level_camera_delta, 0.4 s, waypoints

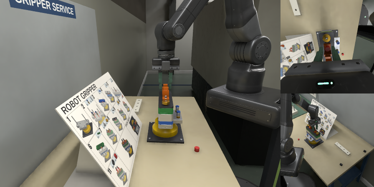R 102 215 731, 0 100 0, 99 0 -12, 28. Base. Camera 1201, -1 32 95, 100 3 0

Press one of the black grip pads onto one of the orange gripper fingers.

R460490570500501500503 B500500500
